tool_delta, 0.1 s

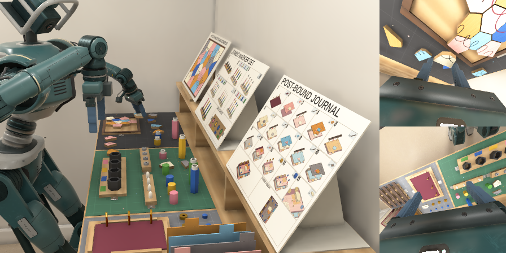R -254 362 1122, 1 100 0, -1 0 100, 110. L -228 583 1959, 32 91 25, -60 0 80, 47. Base. Camera 652, 1 31 95, 100 -2 0

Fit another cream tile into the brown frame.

R500500500500500500500 L505543513505500513494 B500500500
